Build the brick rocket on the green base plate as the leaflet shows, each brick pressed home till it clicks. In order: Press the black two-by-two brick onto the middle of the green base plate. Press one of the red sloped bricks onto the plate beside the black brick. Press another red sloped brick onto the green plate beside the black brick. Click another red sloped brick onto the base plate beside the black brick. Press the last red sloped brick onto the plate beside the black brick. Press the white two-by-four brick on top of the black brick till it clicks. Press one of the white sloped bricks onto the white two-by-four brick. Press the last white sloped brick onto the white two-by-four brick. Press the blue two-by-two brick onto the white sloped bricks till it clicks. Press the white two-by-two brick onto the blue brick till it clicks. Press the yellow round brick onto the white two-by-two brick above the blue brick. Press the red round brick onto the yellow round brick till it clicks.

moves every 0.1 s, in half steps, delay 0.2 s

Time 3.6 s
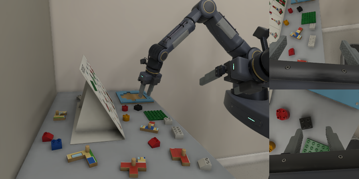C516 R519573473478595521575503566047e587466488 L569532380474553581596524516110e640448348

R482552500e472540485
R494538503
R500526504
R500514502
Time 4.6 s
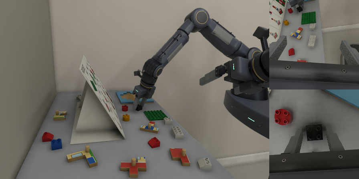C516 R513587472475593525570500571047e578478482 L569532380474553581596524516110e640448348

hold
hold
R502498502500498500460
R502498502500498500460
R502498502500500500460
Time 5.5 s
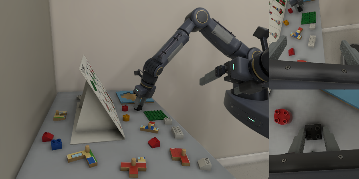C516 R513587472475593525570500572031e579477482 L569532380474553581596524516110e640448348

R502492502
R502480502
R504460500500496500500
R508442495500488500500
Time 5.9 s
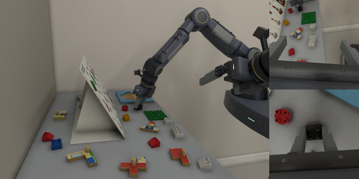C516 R513586472475593525570500572031e579477482 L569532380474553581596524516110e640448348

R509436491500478500500
R515448488500470500500
R521458486500466500500
R524464481500464500500
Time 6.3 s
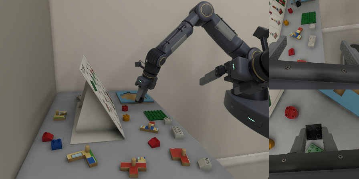C516 R515573470471593521558500581031e585468487 L569532380474553581596524516110e640448348

R528470477500464500500
R532476475500464500500
R533482472500464500500
R535490472500464500500
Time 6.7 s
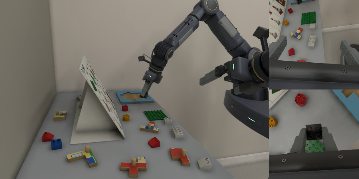C516 R521567465466593513534500594031e591462491 L569532380474553581596524516110e640448348

R537500472500464500500
R537508470498464500500
R533518474500464500500
R530526477500464500500e492510515
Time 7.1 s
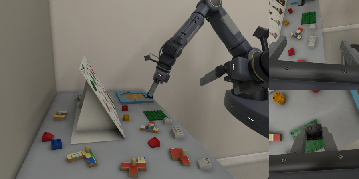C516 R528566459464593503507500600031e595459494 L569532380474553581596524516110e640448348

R524534479500466500500e485516514
R519540486500472498500e480518504
R513544493500480500500
R508546497500490500500 L502500502
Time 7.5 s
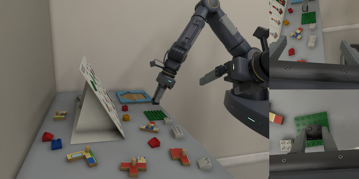C516 R533573455465593495484499599031e593461496 L569532380474553581596524516110e640448348

R504538498500496500500
R502524500
R502512502
hold
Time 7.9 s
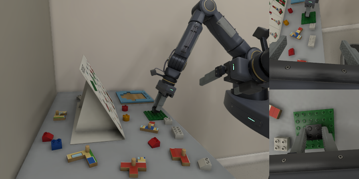C516 R534582453465594492476499597031e589465493 L569533380474553581596524516110e640448348

hold
R502500502
R500504502
R500506502
R502506502
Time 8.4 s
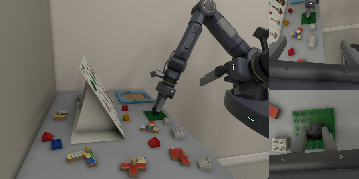C516 R534583454465593492477499597031e588465492 L569532380474553581596524516110e640448348

R502504502
R502502500
R502504500
R502508502
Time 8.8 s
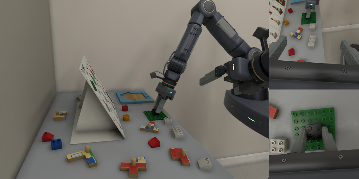C516 R534584454465593492477499597031e587466491 L569532380474553581596524516110e640448348

R500514502
R500520500
R500522500500502498500
hold
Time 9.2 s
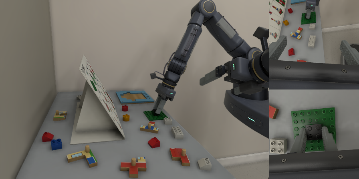C516 R534585454465593492477499597031e587466489 L569532380474553581596524516110e640448348

hold
R502506502500500498500
R504496502
R504494502
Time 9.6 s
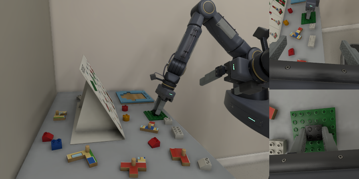C516 R534586454465593492477499597031e586467489 L569533381474553581596524516110e640448347

hold
hold
R502496500
R502496500500500500516
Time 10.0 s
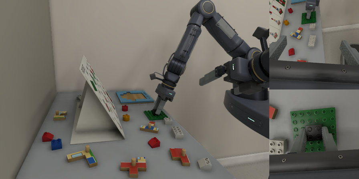C516 R534586454466594492477499597031e587467490 L569532380474553581596524516110e640448348

R502498502
hold
hold
hold
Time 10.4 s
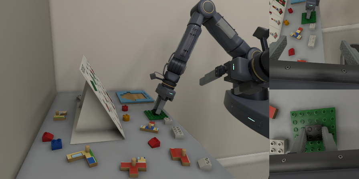C516 R534585454466594492477499597031e587467490 L569532380474553581596524516110e640448348

hold
R502496500
R502486500
R504474500
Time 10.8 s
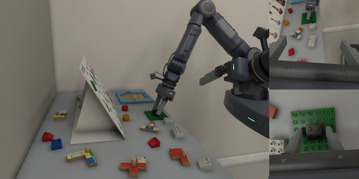C516 R534586454466594492477499597047e587466490 L569532380474553581596524516110e640448348

R506458495
R506448483
R501450452500496500500
R494462422500492500500
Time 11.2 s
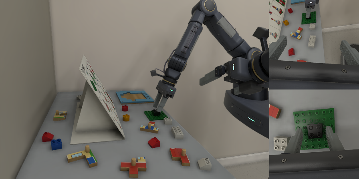C516 R535580453466594492477500597047e589464493 L569532381474553581596524516110e640448348

R492476406500492500500e482516464
R489484399500492500500
R487494399500490500500
R487498395498490500500
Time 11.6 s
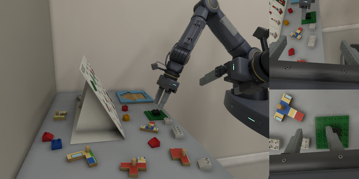C516 R534572438466594491473499596047e590463488 L569533380474553581596524516110e640448348

R487502399498490500500
R489506397500490500500
R488514403500490500500
R486522407498492500500
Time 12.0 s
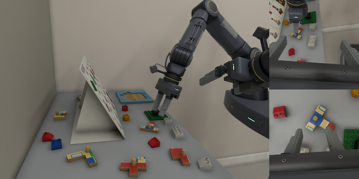C516 R530571415468594488466500594047e584470475 L569532380474553581596524516110e640448348

R486534423498494502500
R490546441500494502500
R493548471e483550472
R495542490498500500500e485538490
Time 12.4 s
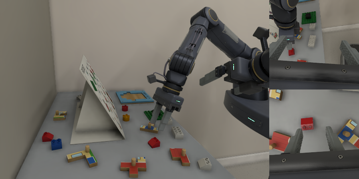C516 R527578393469594486460500592047e580484458 L569533380474553581596524516110e640448348

R496530500
R498520502
hold
hold
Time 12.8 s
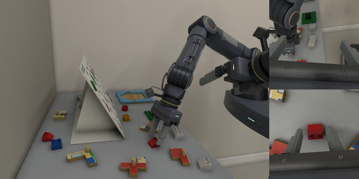C516 R526586390469594486459500591047e578489456 L569532380474553581596524516110e640448348

hold
R502500502
hold
R502500502
hold
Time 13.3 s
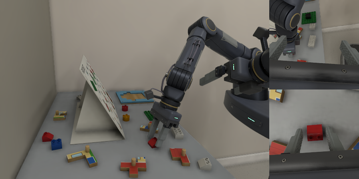C516 R525587390469594486459500591047e577490456 L569532380474553581596524516110e640448348

hold
R502498502500500500460
R502498502500500500460
R500498502500500500460
R500498502500500500460
R502498502500500500469
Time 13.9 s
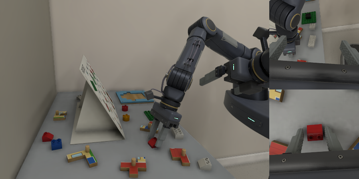C516 R526588390469594486459500591036e577490456 L569533380474553581596524516110e640448348

hold
R502494502
R500486502
R502468502
R502448502
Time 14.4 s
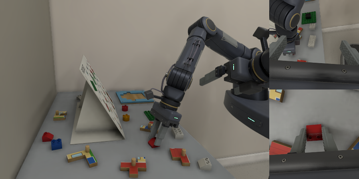C516 R525586390469594486459500591031e577490456 L569533380474553581596524516110e640448348

R502438502
R502440502
R502450502
R502466502
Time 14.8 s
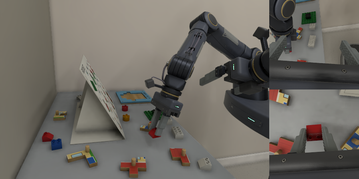C516 R525576391469594486459500591031e579485458 L569532380474553581596524516110e640448348

R502482502
hold
hold
hold
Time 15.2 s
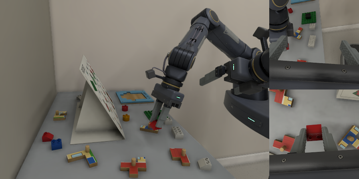C516 R526570391469594486459500591031e581481460 L569533380474553581596524516110e640448348

B501498503
B504490510
B509480521
B514470532
B519460543
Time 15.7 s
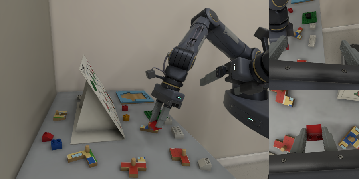C516 R526570390469594486458500591031e579481460 L569533380473553580596524517110e641448349

B522454550
B526448557
B528444561
B529442564
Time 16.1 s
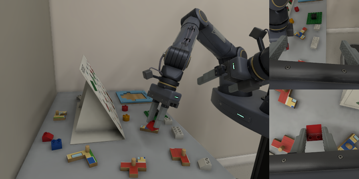C516 R523570389471594482447500585031e568481465 L567532385463553576593524528110e642448362

B529441564
B528444560
B526448557
B523452553
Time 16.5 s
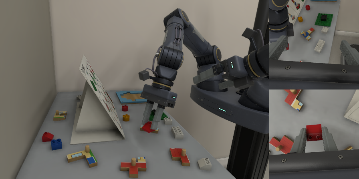C516 R519570386475594477432500573031e549481469 L564532390449553568586524546110e642448382

B519460544
B515469533
B511477525
B505488513
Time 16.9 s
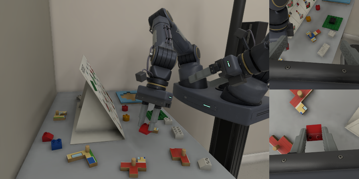C516 R517570383479594473421500562031e533481469 L560532394439553559578524558110e638448398

hold
hold
hold
hold
